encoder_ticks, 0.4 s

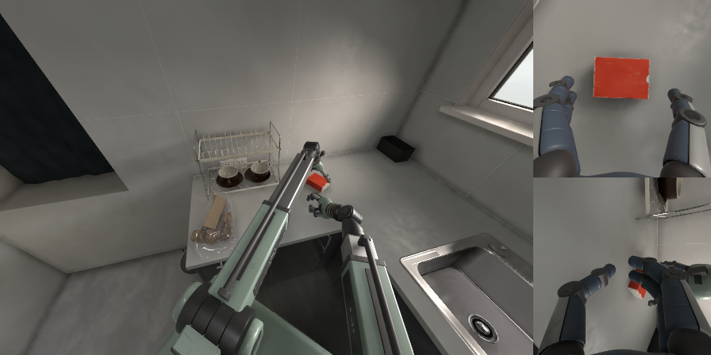R joints -19 86 50 38 -45 -42, 613 141 101, 49 63 -59, 48 37 80, 17, tips 0 -18 146, 12 17 146, -12 17 147. L joints 4 93 258 10 -68 67, 833 184 98, 44 -14 -89, -29 -96 1, 126, tips 0 75 145, 12 -74 147, -12 -74 147. Torso joints 556. Camera 33 43 745, 65 38 -66, 51 -86 0
1828,3031,50,2484,1542,1575,17,0,-18,146,12,17,146,-12,17,147,2094,3110,258,2167,1277,2816,126,0,75,145,12,-74,147,-12,-74,147,556

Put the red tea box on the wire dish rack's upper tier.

1828,3031,50,2484,1541,1575,18,0,-18,146,12,17,146,-12,17,147,2091,3094,260,2164,1294,2821,126,0,75,145,12,-74,147,-12,-74,146,556
